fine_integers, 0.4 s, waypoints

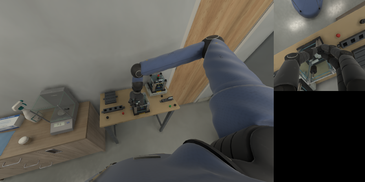R 579 -128 164, 3 5 -100, 52 85 6, 12, tips 0 -18 176, 15 16 178, -15 17 178. Base. Head -14 48. Camera 133 -26 860, 65 -16 -75, -25 -97 0
57885,-12830,16385,8420,30091,894,1169,0,-1798,17639,1517,1575,17754,-1517,1666,17775,0,0,0,-2502,8378

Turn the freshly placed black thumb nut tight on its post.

57782,-12621,16366,15176,27178,913,0,0,65,16882,1517,217,17253,-1517,357,17269,0,-1,0,-2492,8377
